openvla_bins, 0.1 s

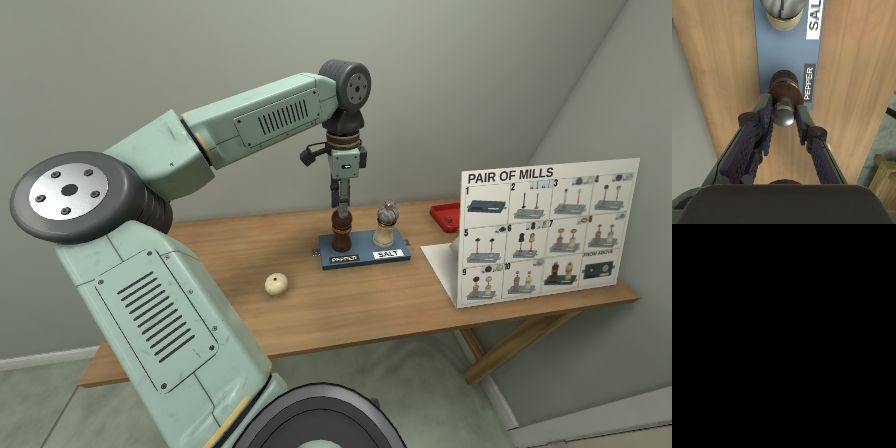R 14 -46 534, 1 75 66, 15 66 -74, 24. Base. Head -9 41. Camera 1340, 0 -75 -66

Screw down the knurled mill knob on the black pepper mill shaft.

128 128 128 128 144 142 34 128 128 128 128 128
